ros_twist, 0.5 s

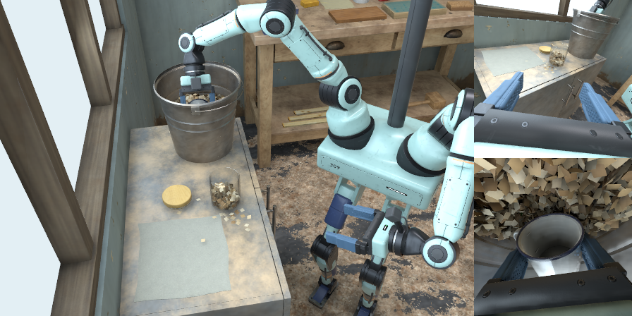R 240 -523 967, 37 36 -86, -69 72 0, 81. L 401 53 960, 3 -98 -21, -100 -3 0, 94. Camera 1086 274 1748, -61 -47 -64, -59 81 -3

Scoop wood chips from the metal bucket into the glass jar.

right_twist: {linear: {x: -0.009, y: -0.015, z: -0.112}, angular: {x: -0.30, y: 0.36, z: 0.00}}
right_gripper: {position: 0.071}
left_twist: {linear: {x: 0.000, y: 0.000, z: 0.000}, angular: {x: 0.00, y: 0.00, z: 0.00}}
left_gripper: {position: 0.094}
